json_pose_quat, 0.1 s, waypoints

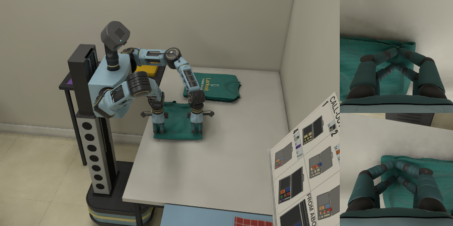R 292 -97 32, 0 0 -100, -12 99 0, 2, tips 19 -12 128, 19 6 126, -19 9 127, -19 -8 127. L 491 -71 31, 0 0 -100, 13 -99 0, 0, tips 19 11 127, 19 -5 126, -19 -6 125, -19 6 125. Base. Camera 587 -1518 1270, -13 78 -61, 99 14 -3
{"right": {"position": [0.292, -0.097, 0.032], "rotation": [0.002, -0.060, 0.998, 0.001], "gripper": 0.002, "thumb": [0.019, -0.012, 0.128], "index": [0.019, 0.006, 0.126], "middle": [-0.019, 0.009, 0.127], "ring": [-0.019, -0.008, 0.127]}, "left": {"position": [0.491, -0.071, 0.031], "rotation": [0.001, 0.998, 0.065, 0.001], "gripper": 0.000, "thumb": [0.019, 0.011, 0.127], "index": [0.019, -0.005, 0.126], "middle": [-0.019, -0.006, 0.125], "ring": [-0.019, 0.006, 0.125]}, "base": [0.000, 0.000, 0.000]}

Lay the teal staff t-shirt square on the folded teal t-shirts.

{"right": {"position": [0.292, -0.097, 0.031], "rotation": [-0.001, -0.055, 0.998, 0.001], "thumb": [0.019, -0.011, 0.129], "index": [0.019, 0.008, 0.129], "middle": [-0.019, 0.008, 0.128], "ring": [-0.019, -0.008, 0.128]}, "left": {"thumb": [0.019, 0.007, 0.127], "index": [0.019, 0.000, 0.124], "middle": [-0.019, -0.001, 0.125], "ring": [-0.019, 0.001, 0.125]}}
